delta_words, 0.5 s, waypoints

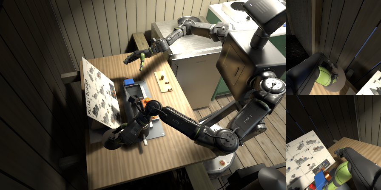R -67 807 910, -50 53 -69, -80 2 60, 96, tips 15 -16 121, 21 110 122, 4 110 123, -12 110 120, -28 108 100. L -133 756 395, -74 65 17, 22 -1 98, 8, tips 14 -31 124, 15 -64 125, 7 -45 63, -10 -42 57, -22 -41 51. Base. Camera 970, 0 77 64, 100 0 0

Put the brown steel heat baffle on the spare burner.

R right 0t500500500i499500500m500500500r500500500l500500499 L right 79 up 4 away 89 cw 3 close 8t504481493i503519493m500500500r500498499l500499500
